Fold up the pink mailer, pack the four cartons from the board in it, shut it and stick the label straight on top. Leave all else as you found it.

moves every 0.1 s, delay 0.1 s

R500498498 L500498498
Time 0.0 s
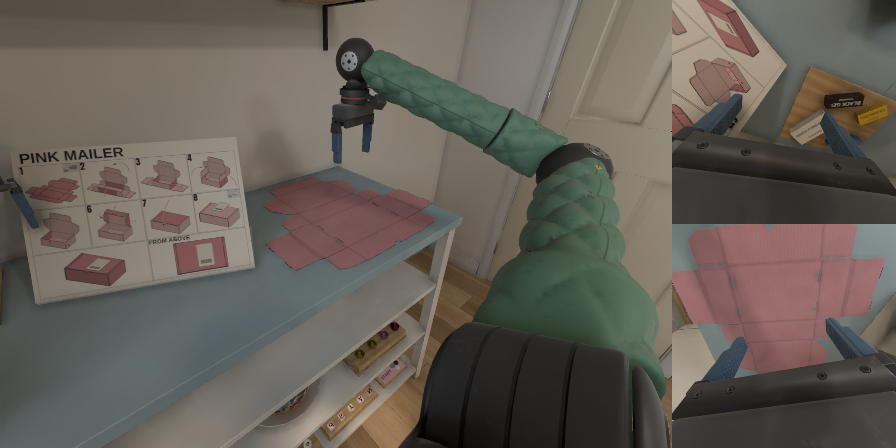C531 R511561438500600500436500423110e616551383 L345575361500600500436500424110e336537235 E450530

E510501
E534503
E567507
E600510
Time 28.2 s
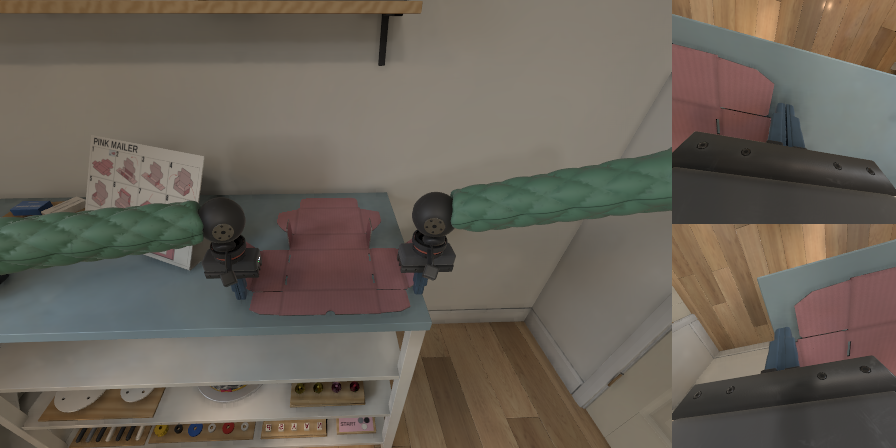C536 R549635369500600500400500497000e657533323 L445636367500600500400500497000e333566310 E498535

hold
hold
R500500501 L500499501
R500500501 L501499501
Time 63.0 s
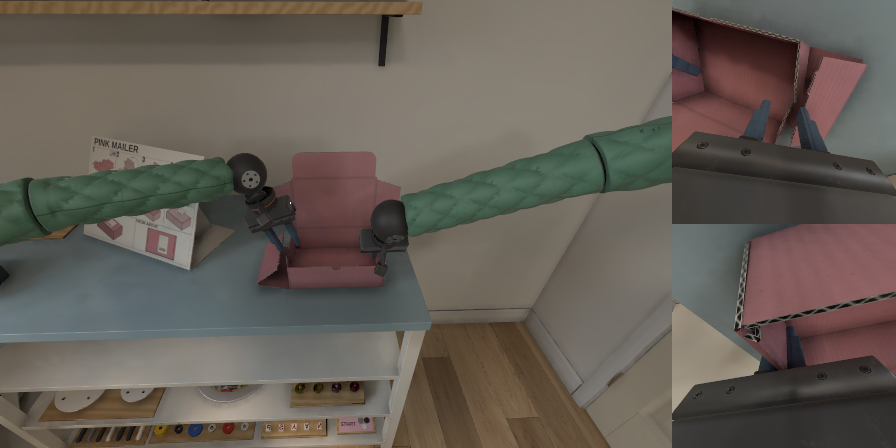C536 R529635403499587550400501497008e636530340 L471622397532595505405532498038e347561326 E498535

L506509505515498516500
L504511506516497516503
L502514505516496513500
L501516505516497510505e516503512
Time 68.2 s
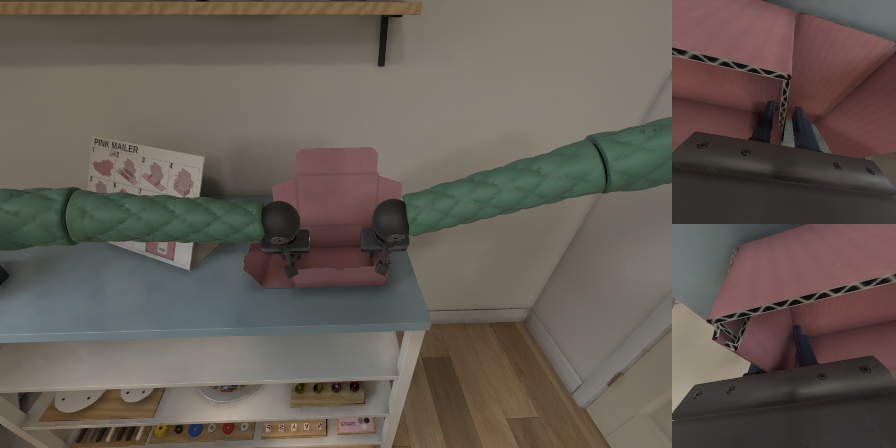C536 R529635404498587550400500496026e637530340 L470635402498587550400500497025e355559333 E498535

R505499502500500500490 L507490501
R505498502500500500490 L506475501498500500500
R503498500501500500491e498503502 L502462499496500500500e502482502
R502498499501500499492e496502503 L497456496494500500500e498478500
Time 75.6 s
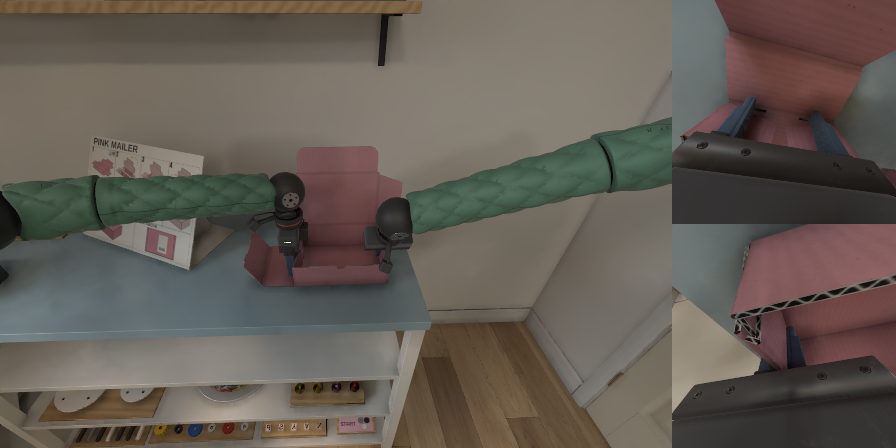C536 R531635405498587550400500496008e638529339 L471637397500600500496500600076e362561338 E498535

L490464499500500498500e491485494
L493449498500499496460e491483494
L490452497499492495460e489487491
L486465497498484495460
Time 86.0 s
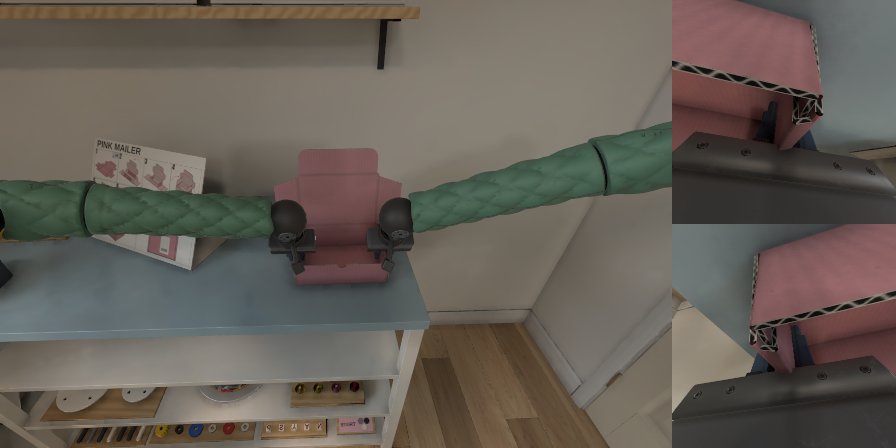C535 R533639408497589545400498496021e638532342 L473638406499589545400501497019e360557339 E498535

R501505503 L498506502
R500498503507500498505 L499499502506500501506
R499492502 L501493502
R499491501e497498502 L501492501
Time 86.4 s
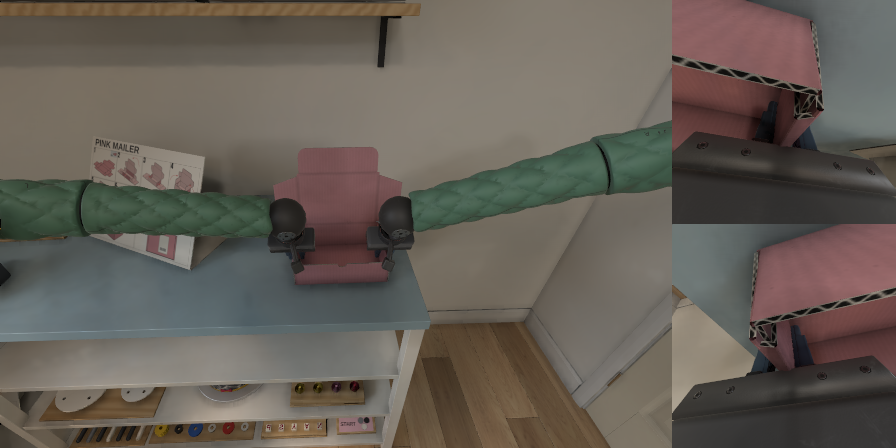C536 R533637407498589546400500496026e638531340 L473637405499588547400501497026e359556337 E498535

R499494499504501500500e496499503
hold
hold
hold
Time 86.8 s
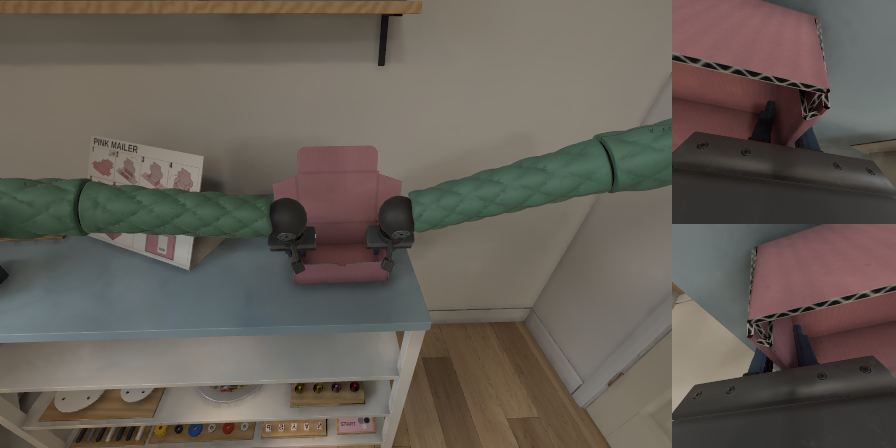C536 R532635406498587549400500497027e639530338 L473635404499587549400501497026e359556336 E498535

hold
hold
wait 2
R499499499 L498499498
R498499499
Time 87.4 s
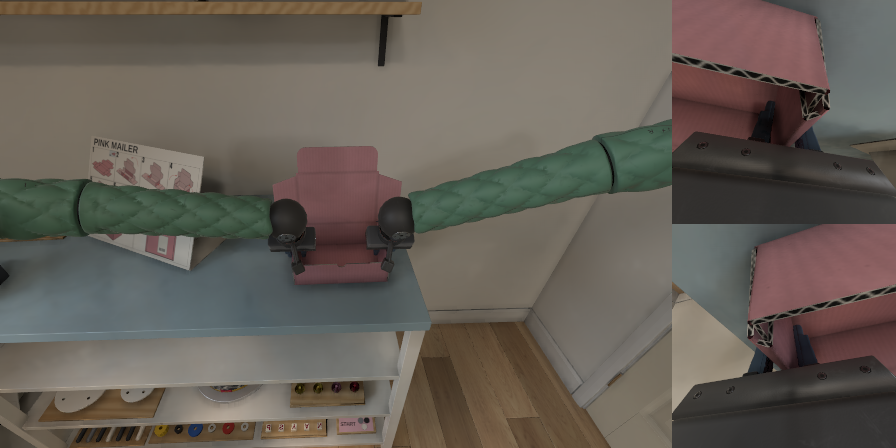C536 R532636406498587550400500497027e639530338 L473636404499587550400500497026e359556336 E498535

L499500499
hold
hold
R500497502500499500493 L497497500500499501494
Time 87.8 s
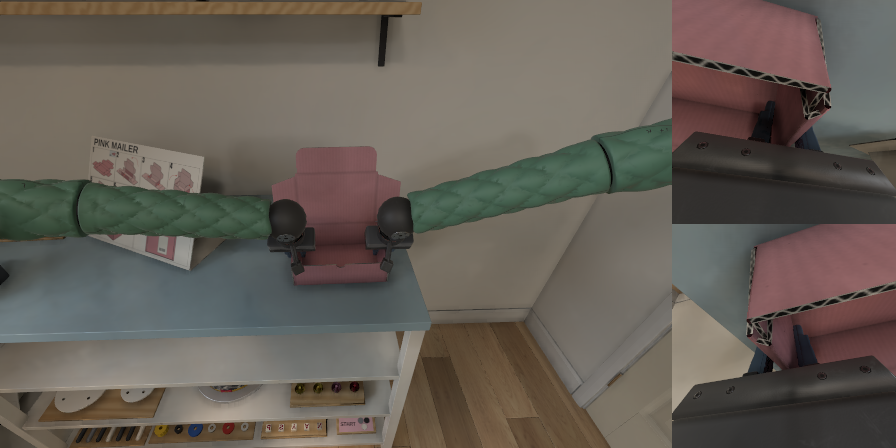C536 R532636406498587550400500497027e638530339 L473636404499587550400500497026e359556336 E498535

R500495506500498500500 L495495502500498501500
R502495505 L495495501e500498501
R503498501 L495498500e500499500
hold
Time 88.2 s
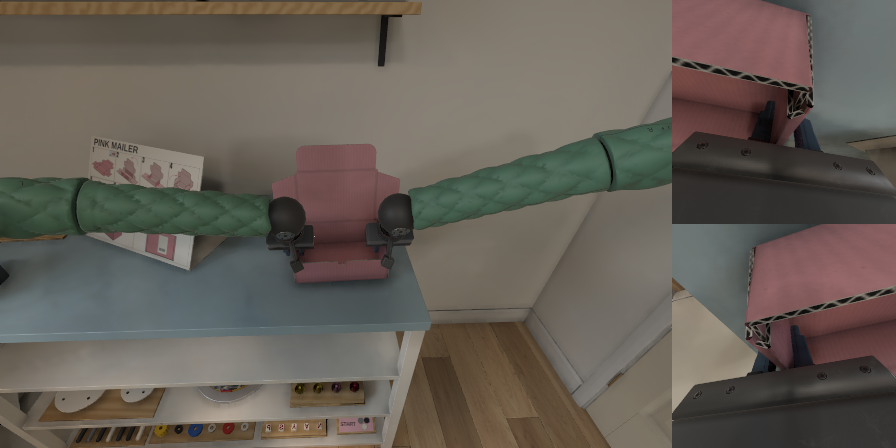C536 R532635408497587550400500495020e639530338 L472635405497587550400500495026e358555336 E498535

hold
R503501500 L498501499
R502504500 L498504498
R502505500 L498506498
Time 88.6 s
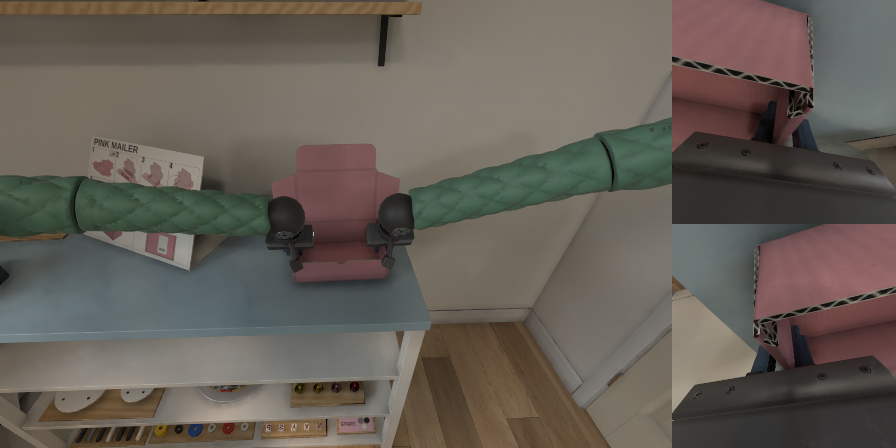C536 R532635408497587550400500494021e639530338 L472635405497587550400500495022e358555336 E498535

R502505499 L497506499
R503509499 L497509499
R503514499 L497514499
R503519500e494512507 L497520499
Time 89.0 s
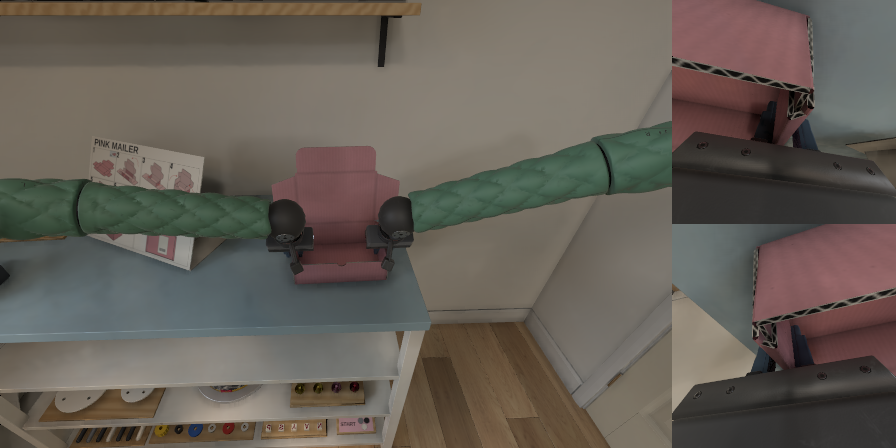C536 R532637408497587550400499494021e639531339 L472636405497587550400500494022e359556336 E498535

R503524500e492514508 L497525500
R503523501 L497524500
R503522501 L497523501
hold
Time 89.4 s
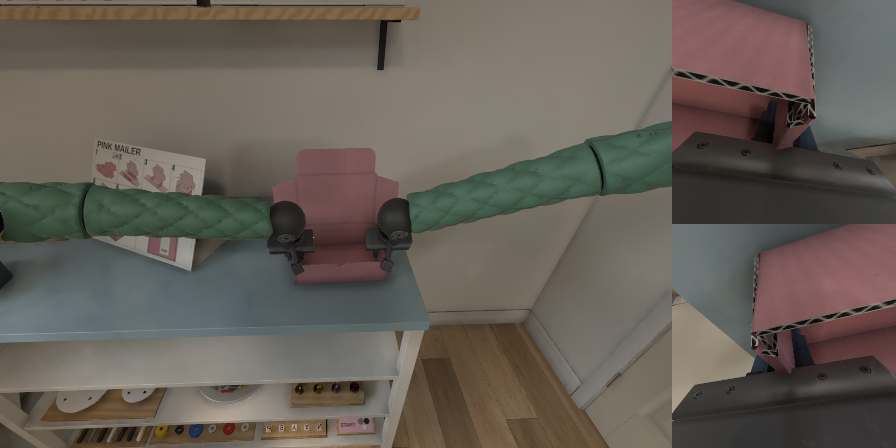C535 R532639410496589546400499494021e637532343 L472639407498589546400500494021e359558339 E498535

hold
hold
hold
hold
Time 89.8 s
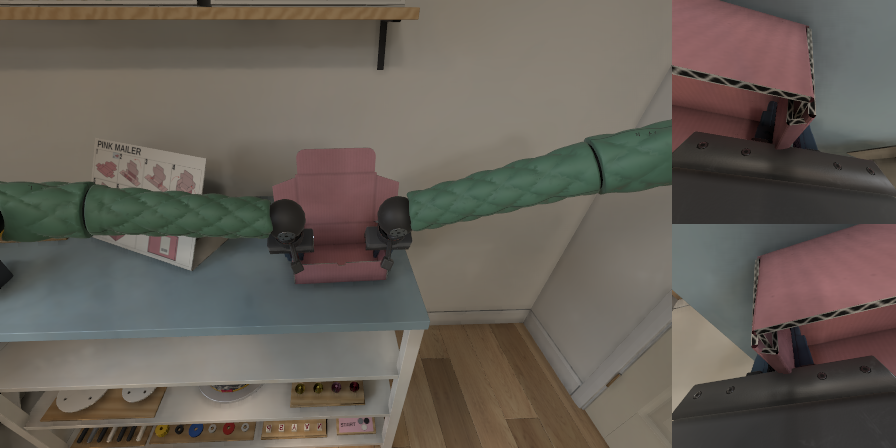C535 R532639410496589545400498494021e637532343 L472639407499589545400501495021e359558339 E498535

hold
hold
hold
hold
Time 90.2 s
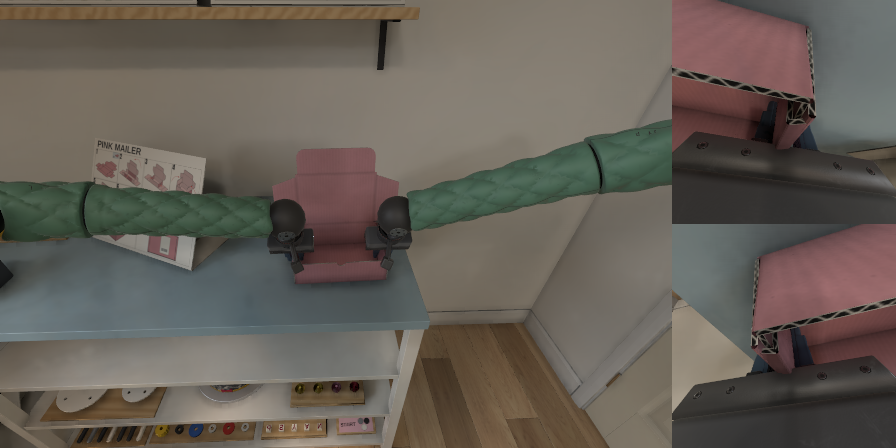C535 R532639410496590544400498494021e637532343 L472639407499590545400501495021e359558339 E498535

hold
hold
hold
hold
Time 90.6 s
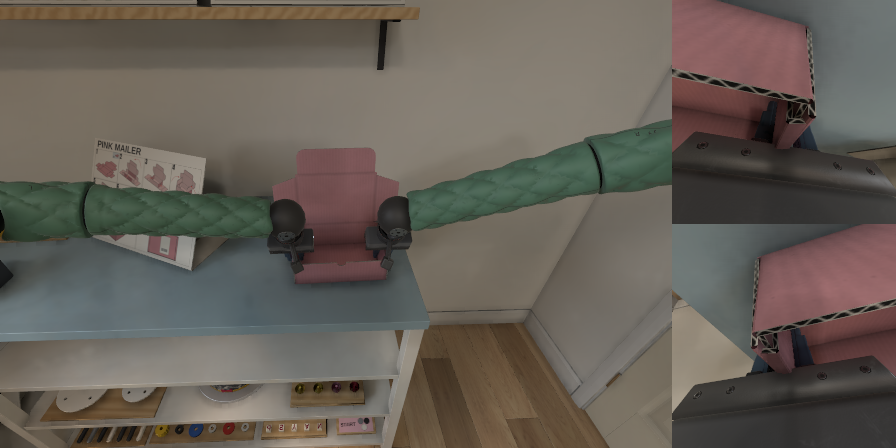C535 R532639410496590544400498494021e637532343 L472639407499590545400501495021e359558339 E498535

hold
R502519504 L497520503
R501519504 L498520503
hold
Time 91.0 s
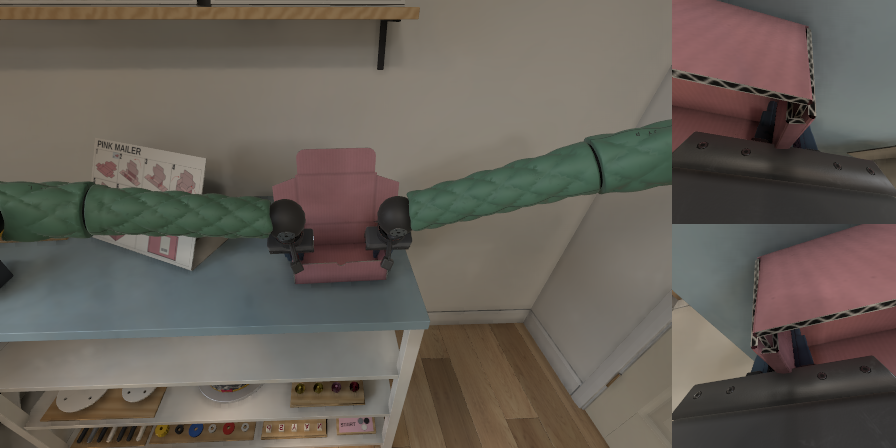C535 R532639410496590544400498494021e637532343 L472639407499589545400501495021e359558339 E498535

R501517504 L498518503
R501509503 L498510503
R501500503507501498505e499511502 L499501503507499502505e502500501
R499494503e498502502 L501495503
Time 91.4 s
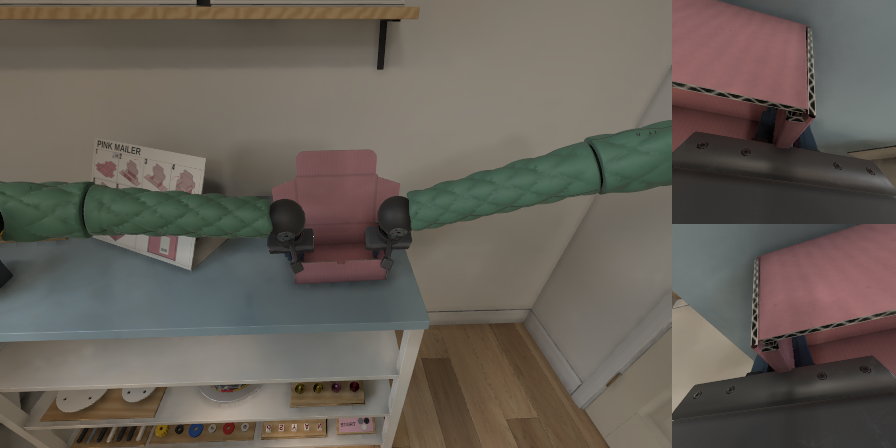C535 R532639410496589545400498494021e637532342 L472638407499589545400501495021e359558339 E498535

R496491502e493495504 L503491502
R496491499e494497504 L503492499
L502495497503500500500
hold
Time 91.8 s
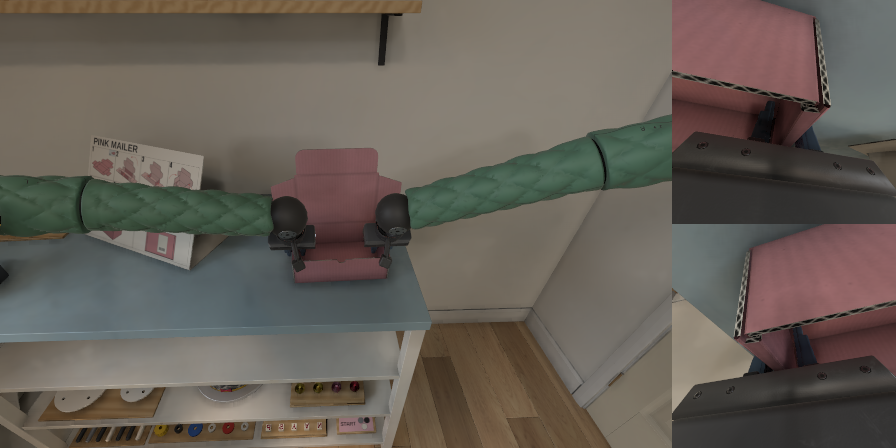C536 R531636408497587549400500494026e637529339 L473636405497587549400500494026e360555336 E498535

hold
hold
hold
hold
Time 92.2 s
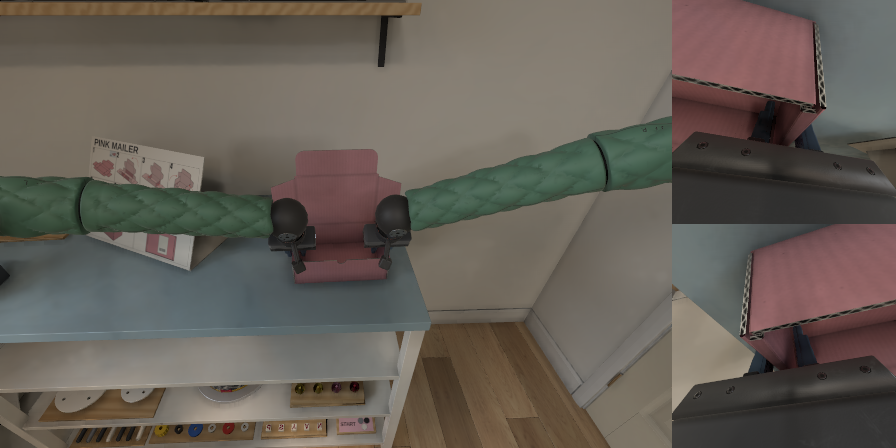C536 R531635408498587550400500495026e637530340 L473635405497587550400500495026e360555337 E498535

hold
R500486502497499500508 L500486501497499500508
R501470504494499500500 L499470502494499500500
R504453500489499500500e499473493 L496452497489499499500e500476499
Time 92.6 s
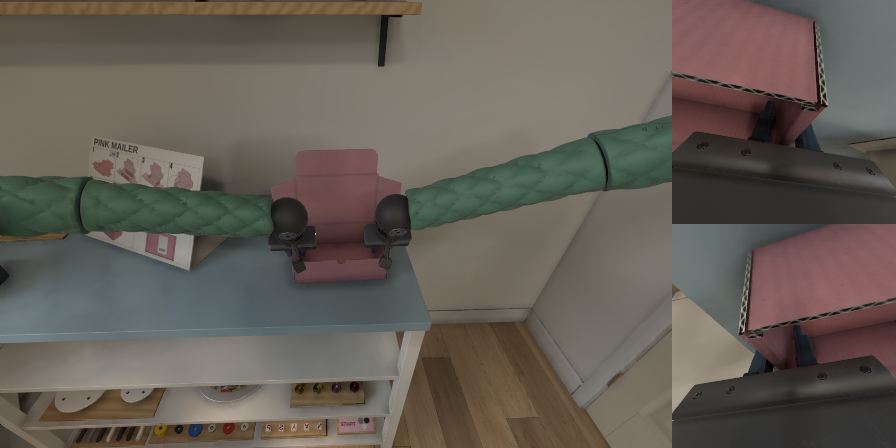C536 R531634408497587548400500494031e637529339 L473634405497587549400500494026e360554336 E498535

R511446493486500499500e504471488 L489447489486500499500e494473494
R532457488489500499500e521483478 L469460480488502500500e478483481
R554478485493500499500e538499468 L449481473491503500500e461496467
R565492484496500500500e545509462 L440495471493503500500e455503459
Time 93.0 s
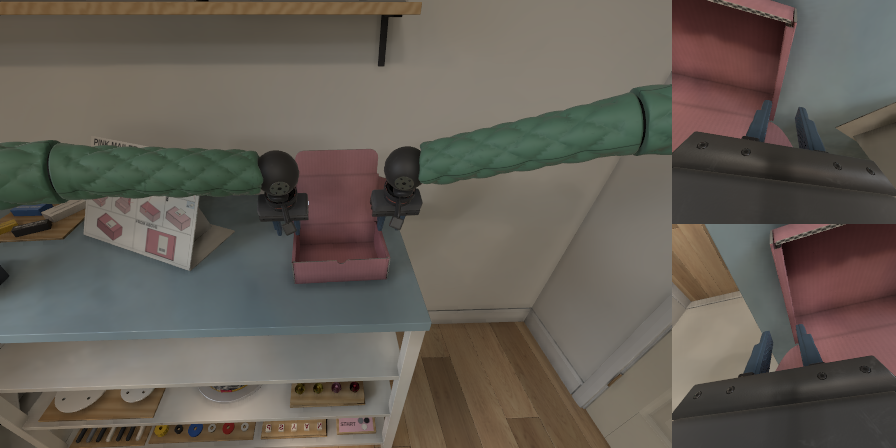C536 R534616407498594535400500494034e643517331 L470616403498594535400500494034e354543331 E498535

R567495484497500500500e544512460 L438500470493503500500e457505455
R567497485497500499500e541514459 L437501470493503501500e458506453
R567497484496500499500e538516458 L435500469493503501500e460507451
R567497484496500499500e537523457 L435500469494503501500e463507449
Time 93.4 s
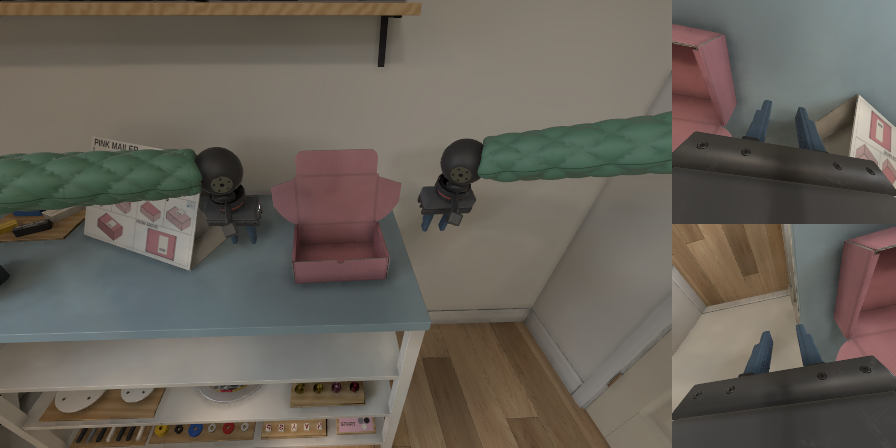C536 R565611401498596529400500493034e663521312 L441613390499597524400499499034e334544312 E498535

R567495484497500499500e537531455 L434501470494503501540e467507447
R568497484497501499500e532530455 L433501477494504501540e470508449
R568497484497501500500e526523456 L433500487495504501538e476508454
R566496485497500500500e521518459 L432499500497505501500e483506462
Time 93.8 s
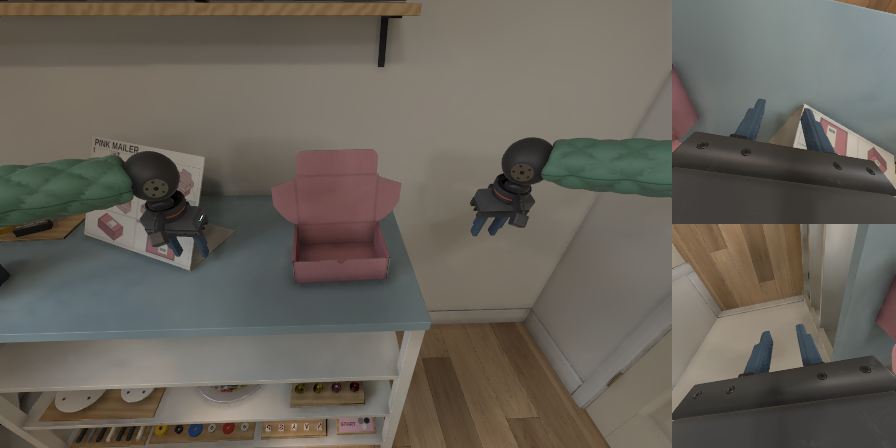C536 R594610394498597525400500493034e680532290 L414613379499599516400498505061e318546288 E498535

R565496485497500499500 L432499509499507501500e488505470
R565496485496500499500 L433499513500507502500e491504476
R568496484496500499500 L432499515500507502500
R567495484497500499500 L433498515500508501500
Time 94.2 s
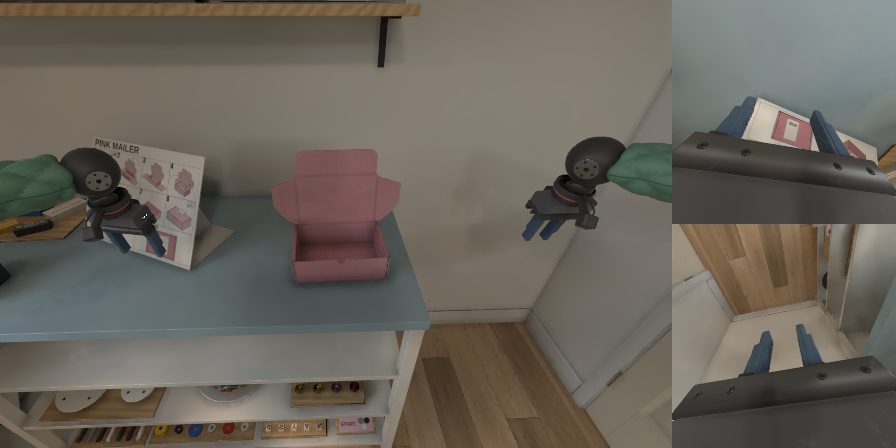C536 R622609388498598520400499493034e690541270 L385613382499599514401497514077e311548272 E498535

R567496484497501499500 L437498514500507501500
R566495484497501499500 L460498508500504501500
R563495485497500499500
R540497491498500499500 L499499500
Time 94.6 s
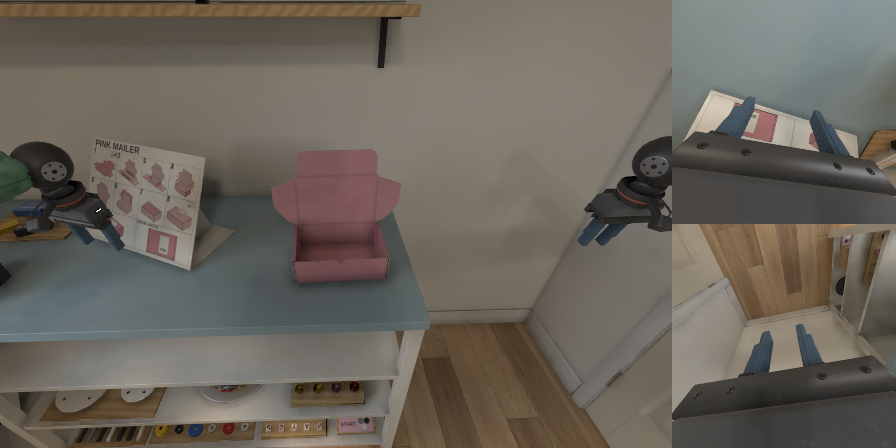C536 R651607382498599516400499494034e694551254 L361613387500599513403497523077e309551265 E498535

R513499497 L501499500
hold
R498498500
hold
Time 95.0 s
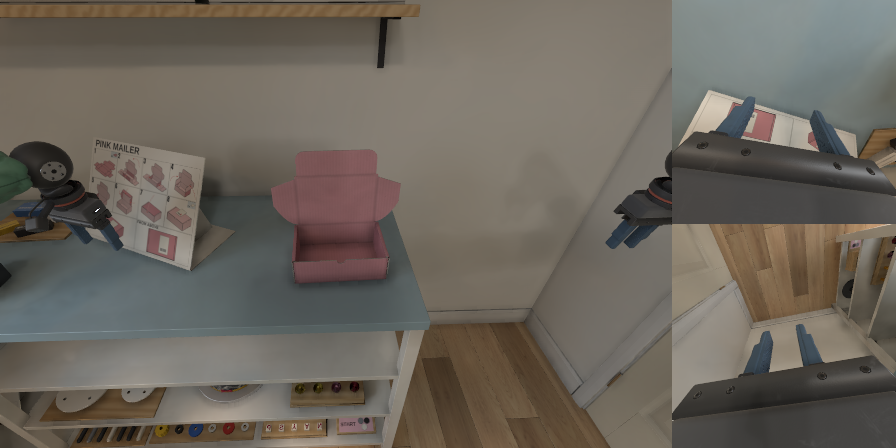C536 R661607380499599514400500493034e694553250 L361612388499599514403496524077e309551265 E498535

hold
R499497499 L500498498
hold
hold
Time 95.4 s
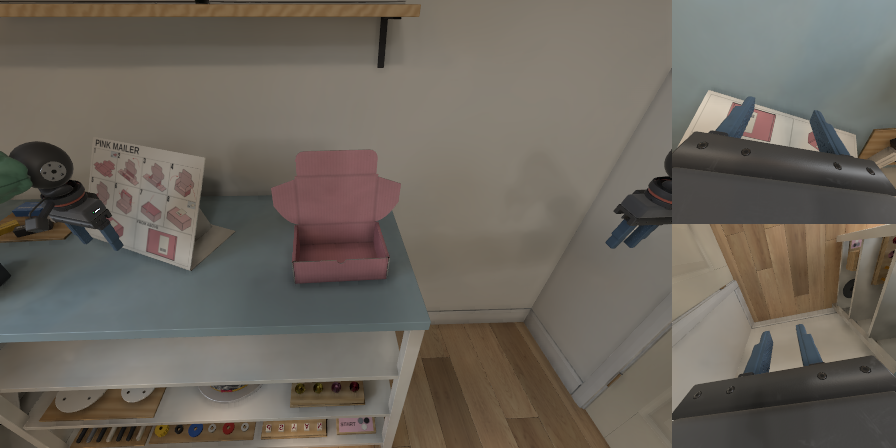C536 R661607380499599514400500494034e695553250 L361612388499599514403496523077e309551265 E498535

hold
B501502500
B503509500
B505519500
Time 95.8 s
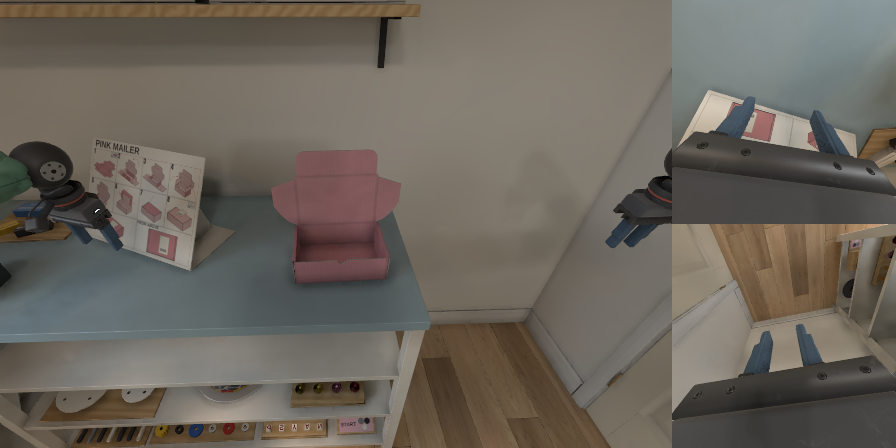C536 R661607380499599514400500494034e694553250 L361612388499599514403496523077e309551265 E498535

B507529500
B510538501
B512546501
B514553501
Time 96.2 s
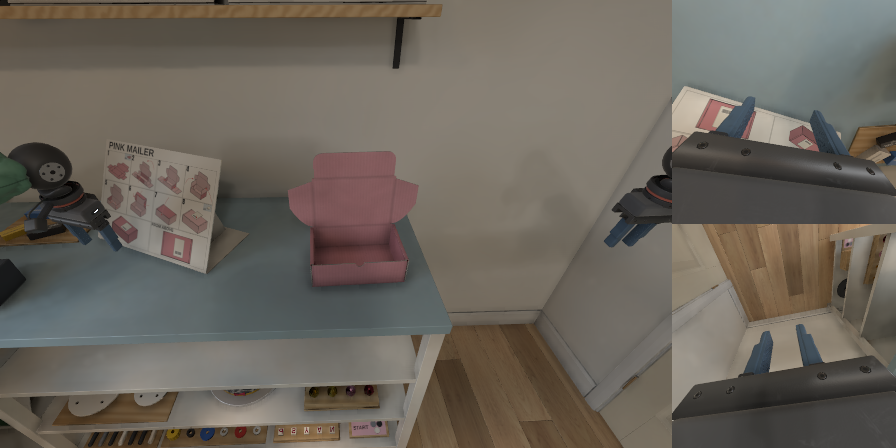C535 R660607380499599514400500493034e696553250 L360612388499599514403496523077e310551264 E498535

B515557501
B516561501
B516564501
B516565501
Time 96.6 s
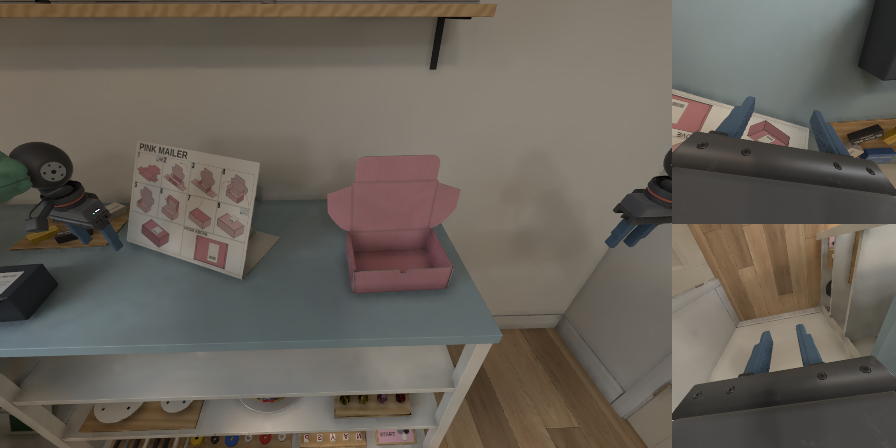C536 R661607380499599514400500494034e698553249 L361612388499599514403496523077e312551264 E498535

B516564501
B516561501
B515557501
B513549501
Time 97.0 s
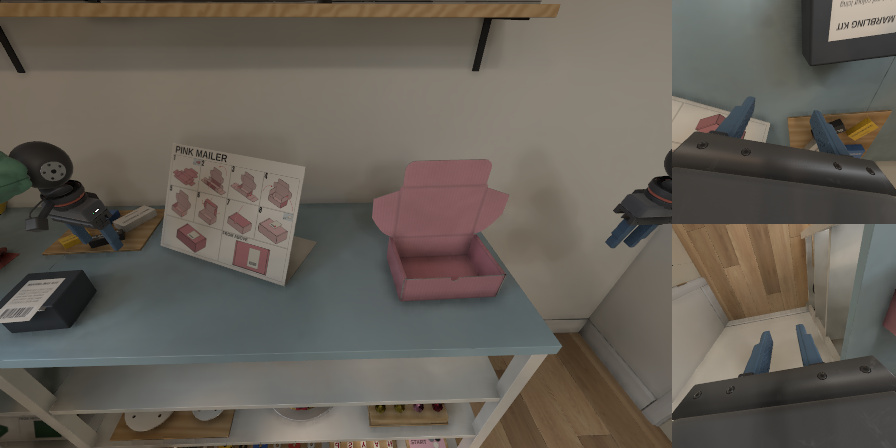C536 R661606380499599514400500494034e698553249 L361613388500599514403496523077e312551264 E498535

B511542500
R503500498 B509535500
B506524500
B504514501
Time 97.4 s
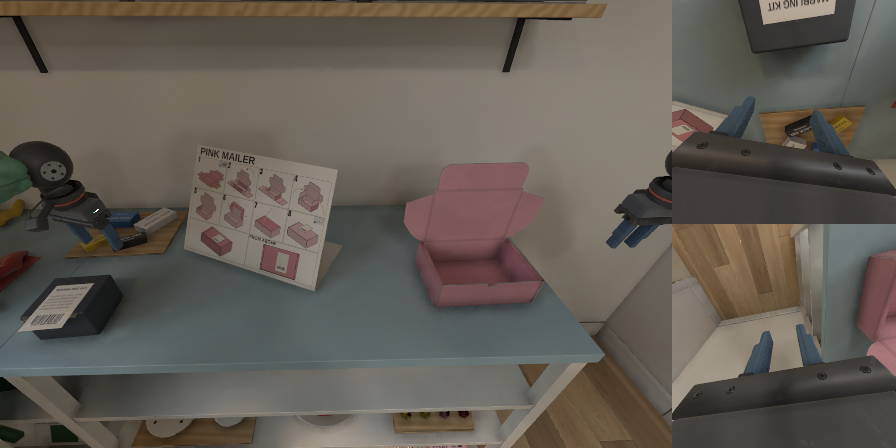C536 R661606379500599514400500494034e697553249 L361613387500599514403496523077e311551264 E498535

hold
hold
hold
hold
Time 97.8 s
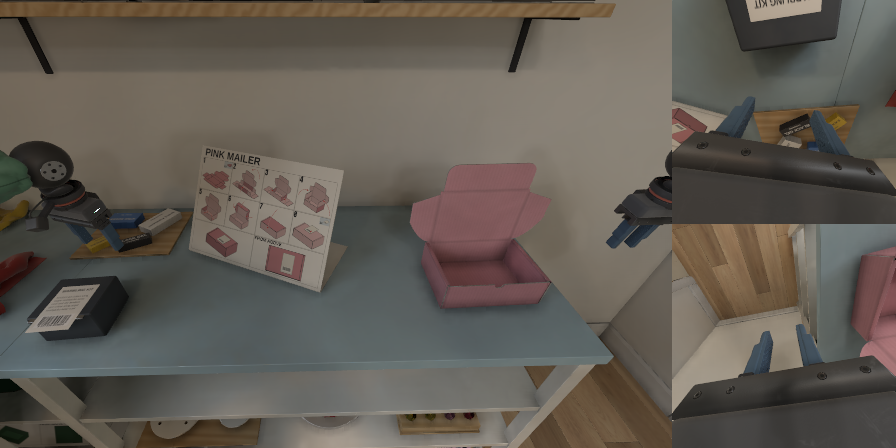C536 R661607380499599514400500494034e695553249 L361612387499599514403496524077e309551265 E498535

hold
L498503522500502499500
L498506544500505499500
L500507555500506499500
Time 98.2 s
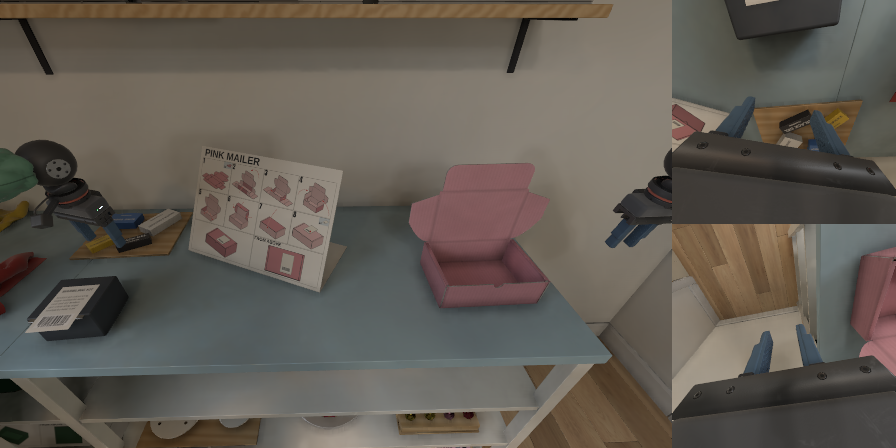C535 R661606380499599514400500494034e695553251 L361613394500599514403497525077e310551268 E498535

L500507554500506499500e521496551
L499506554500506499500
L498504552501506499500
L498506552501506499500
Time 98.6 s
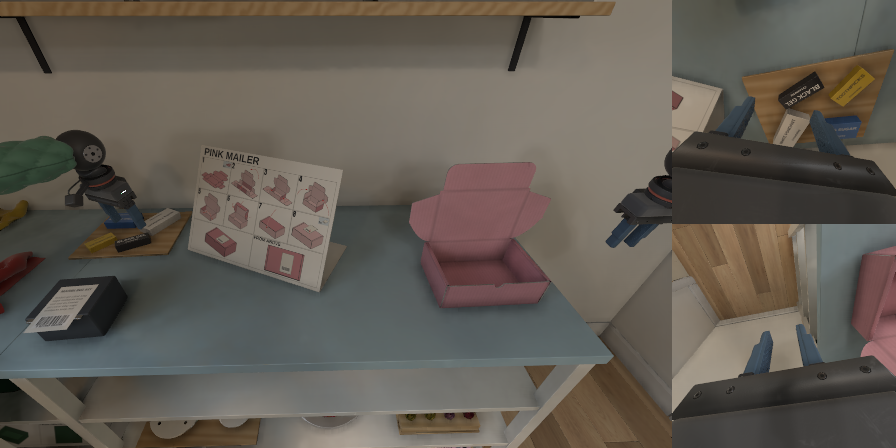C536 R661607379499599514400500494034e694553249 L360616417503599512406499534077e317549287 E498535

L498506553501506499500e531504551
L499507554501506500500e535504552
L499505550501505500500e536507550
L499504531501503500500e525507532
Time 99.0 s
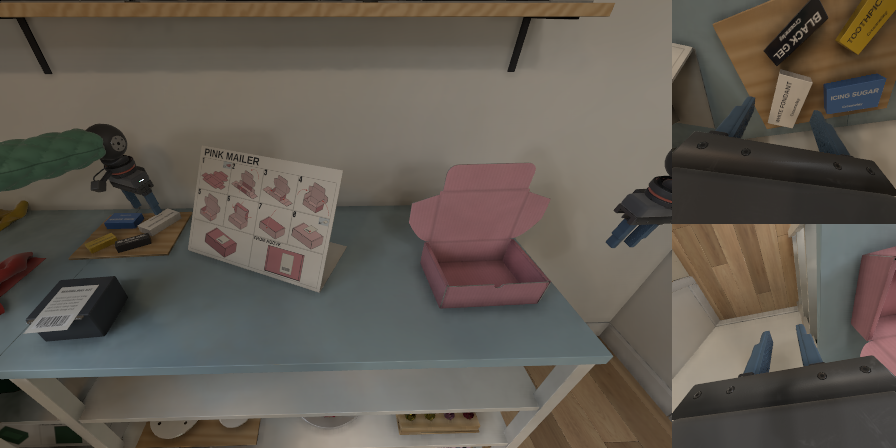C536 R661607379499599514400500494034e695553249 L360620440506599512409500542077e329551307 E498535

L499500510
hold
hold
hold
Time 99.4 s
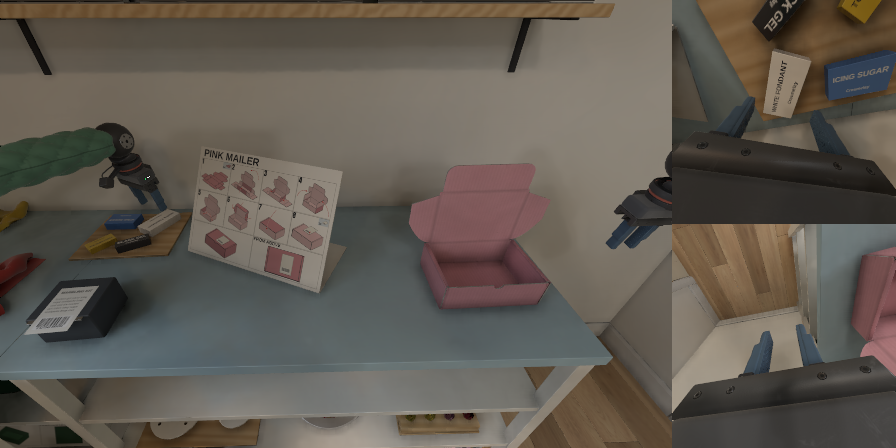C536 R661607379499599514400500494034e695553248 L359621445506599512410500544077e334552313 E498535

hold
L499500500
L498500500
hold
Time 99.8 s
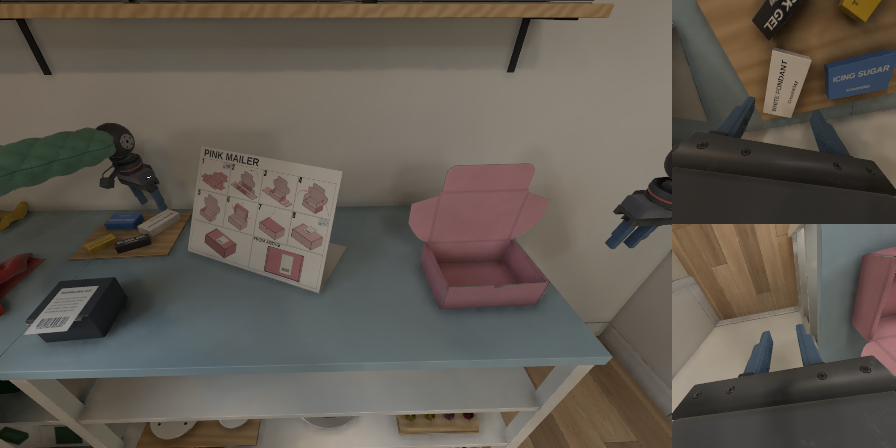C536 R661607379499599514400500494034e694553249 L359622445506599513410500543077e334553313 E498535

hold
L499499499
hold
L500504499
L502516498
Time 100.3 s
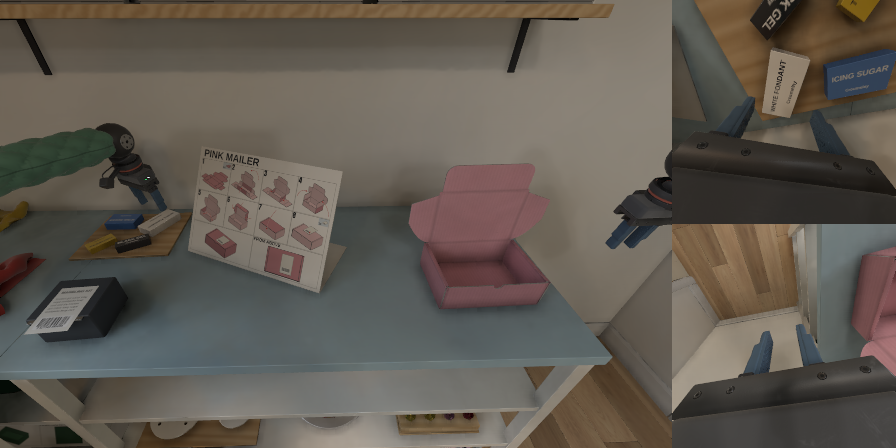C536 R661607379499599514400500494034e695553249 L359622445506599513410500543077e334553313 E498535

L503527498
L502531498
L500527499e508513510
L500520498e507510508
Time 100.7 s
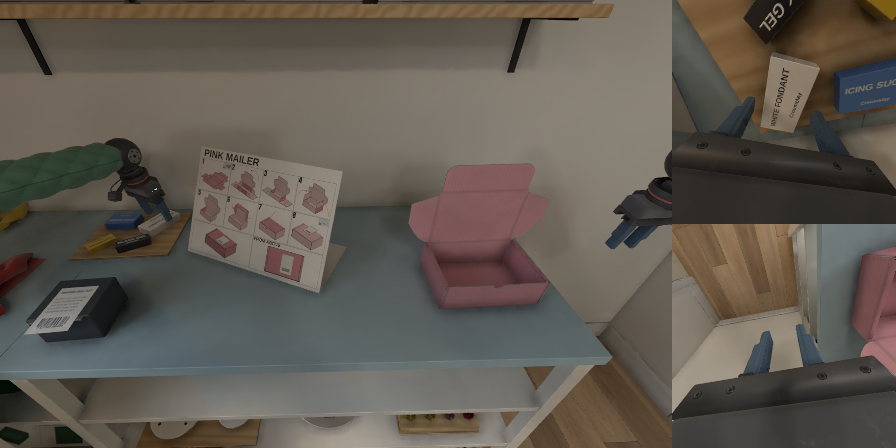C536 R661607379499599514400500494034e695553249 L360633445506599513410500543077e335557314 E498535

L500510499501501499460e506507507
L499504499500501499460
L499500498500500500460
L500499499500499500460
